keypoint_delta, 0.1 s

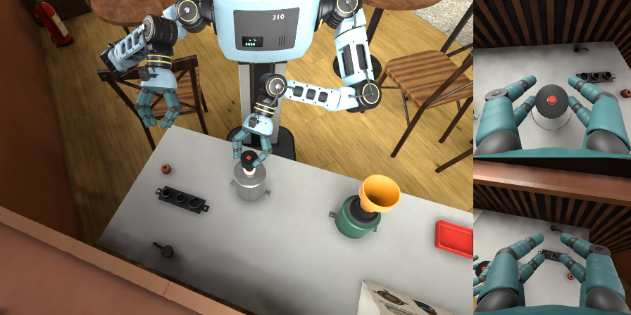R -234 569 454, -11 67 -73, -99 0 15, 23, tips 19 -20 131, 19 20 131, -19 20 131, -19 -20 131. L -6 726 432, -34 65 -68, -89 0 45, 46, tips 19 31 131, 19 -31 131, -19 -32 131, -19 32 131. Base. Camera 960, -5 86 51, 100 5 0

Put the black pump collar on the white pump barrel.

R500500500495500501504500499t500500500i500500500m500500500r500500500 L500531500504500498496500502t500500500i500500500m500509499r500491499 B500500500
